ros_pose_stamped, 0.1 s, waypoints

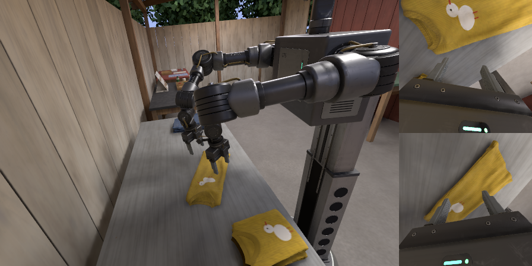R 522 -154 149, -15 -6 -99, -70 -69 15, 75. L 411 24 149, -15 -6 -99, -70 -69 15, 74. Base. Camera 489 722 680, 1 -89 -45, -100 3 -9
right_pose: {position: {x: 0.5223, y: -0.1536, z: 0.1488}, orientation: {x: 0.918, y: -0.387, z: -0.057, w: 0.059}}
right_gripper: {position: 0.0746}
left_pose: {position: {x: 0.4110, y: 0.0240, z: 0.1485}, orientation: {x: 0.919, y: -0.387, z: -0.055, w: 0.057}}
left_gripper: {position: 0.0744}
base: {forward: 0.0000, left: 0.0000, turn_left: 0.000}

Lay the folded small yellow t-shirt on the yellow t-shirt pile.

right_pose: {position: {x: 0.5240, y: -0.1519, z: 0.1436}, orientation: {x: 0.931, y: -0.359, z: -0.051, w: 0.048}}
left_pose: {position: {x: 0.4080, y: 0.0109, z: 0.1432}, orientation: {x: 0.931, y: -0.358, z: -0.050, w: 0.054}}
base: {forward: -0.0006, left: 0.0000, turn_left: 0.000}
